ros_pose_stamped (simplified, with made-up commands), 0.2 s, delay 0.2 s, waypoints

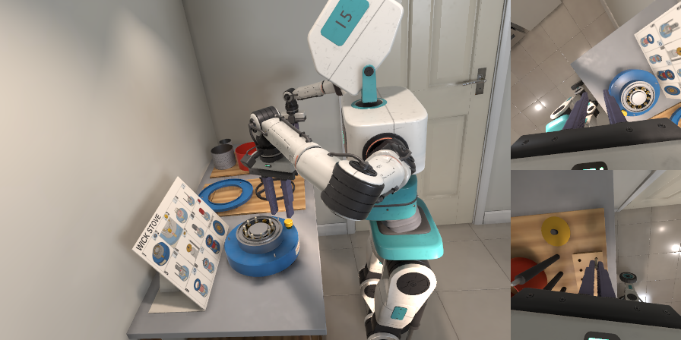R 376 -686 93, 0 0 -100, -98 17 0, 7. L 330 270 307, -1 -1 -100, 92 -38 0, 37. Base. Camera 182 1012 829, 23 -86 -45, -97 -17 -18
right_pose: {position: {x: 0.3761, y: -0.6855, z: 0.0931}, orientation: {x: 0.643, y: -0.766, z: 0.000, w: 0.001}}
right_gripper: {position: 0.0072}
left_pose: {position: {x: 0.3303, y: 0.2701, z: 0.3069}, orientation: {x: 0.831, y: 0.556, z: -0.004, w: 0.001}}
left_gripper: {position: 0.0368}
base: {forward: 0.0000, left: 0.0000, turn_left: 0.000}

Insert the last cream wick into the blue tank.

right_pose: {position: {x: 0.3856, y: -0.6230, z: 0.1631}, orientation: {x: 0.646, y: -0.763, z: 0.000, w: 0.002}}
right_gripper: {position: 0.0062}
left_pose: {position: {x: 0.3304, y: 0.2696, z: 0.3063}, orientation: {x: 0.830, y: 0.558, z: -0.004, w: 0.002}}
base: {forward: 0.0000, left: 0.0000, turn_left: 0.001}
